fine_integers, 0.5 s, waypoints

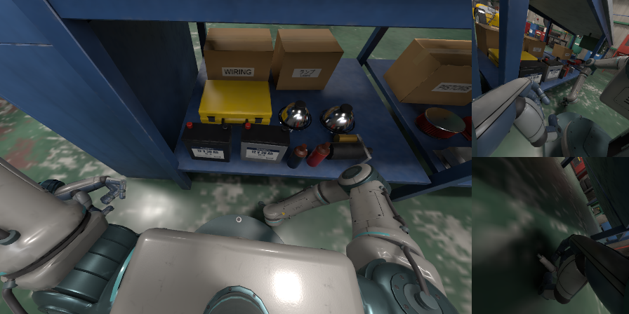R 313 -232 1, -17 -18 -97, 73 -68 0, 10, tips 17 27 104, 18 69 105, 6 36 85, -9 31 78, -18 32 68. L 184 333 444, -37 -75 -55, -89 45 -1, 8, tips 18 -29 104, 18 -67 105, 7 -36 86, -8 -32 78, -18 -32 70. Camera 117 8 879, 50 6 -86, 11 -99 0
31346,-23186,125,27707,11979,-3527,979,1720,2734,10421,1755,6854,10545,610,3573,8519,-898,3124,7792,-1763,3211,6826,18393,33250,44380,11625,-18977,6362,790,1779,-2868,10414,1783,-6712,10509,673,-3605,8609,-828,-3157,7840,-1792,-3196,7026

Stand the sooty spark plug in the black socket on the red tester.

30917,-23437,920,24495,10597,-9855,962,1719,2737,10420,1780,6852,10546,602,3645,8645,-903,3117,7768,-1778,3242,7033,18395,33251,44381,11626,-18976,6363,748,1779,-2864,10416,1725,-6743,10447,671,-3617,8629,-828,-3145,7807,-1765,-3220,7075
